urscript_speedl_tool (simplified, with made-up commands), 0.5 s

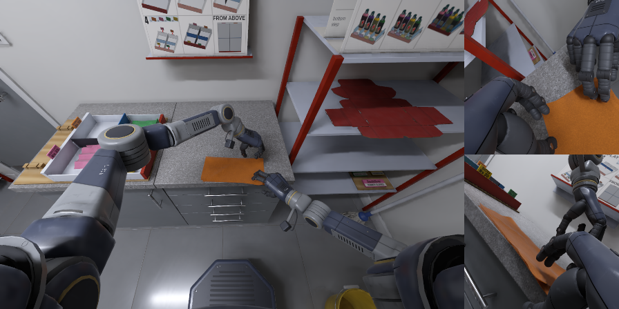R 115 638 336, -42 78 47, -52 -63 58, 59, tips 15 10 124, 24 84 125, 6 84 125, -10 40 66, -21 39 59. L 80 579 447, 1 100 0, -100 1 0, 31, tips 15 -24 125, 23 -70 125, 6 -70 125, -10 -40 66, -21 -39 60. Base. Head 0 52. Camera 642, 0 79 61, 100 0 0

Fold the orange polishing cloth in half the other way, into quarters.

right: speedl(in_tool([0.003, 0.000, 0.008, -0.11, -0.01, -0.01]), a=5)
right: rq_move(97)
right: set_thumb([0.000, 0.000, 0.000])
right: set_index([0.000, 0.000, 0.000])
right: set_middle([0.000, 0.000, 0.000])
right: set_ring([0.000, 0.000, 0.000])
right: set_little([0.000, 0.000, 0.000])
left: speedl(in_tool([-0.004, -0.022, 0.004, -0.02, 0.00, 0.06]), a=5)
left: rq_move(172)
left: set_thumb([0.000, 0.000, 0.000])
left: set_index([0.000, 0.000, 0.000])
left: set_middle([0.000, 0.000, 0.000])
left: set_ring([0.000, 0.000, 0.000])
left: set_little([0.000, 0.000, 0.000])
set_base([0.000, 0.000, 0.000])
set_head([0.00, 0.00])
